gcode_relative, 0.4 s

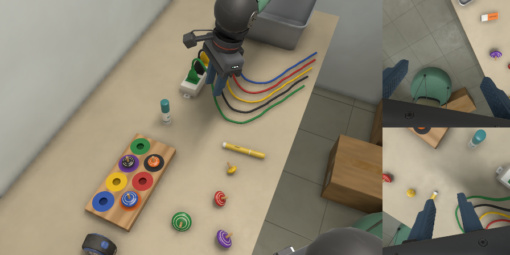R 666 -532 217, 19 0 -98, 0 -100 0, 34. L 779 -19 303, 0 0 -100, 0 -100 0, 110. Camera 941 -3 849, -22 -55 -81, -92 38 -1

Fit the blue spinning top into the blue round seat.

T1 G91 G1 X85.0 Y34.9 Z-16.8 A-0.2 B-4.9 C-0.4 S34.0
T2 G91 G1 X0.8 Y-0.2 Z-0.3
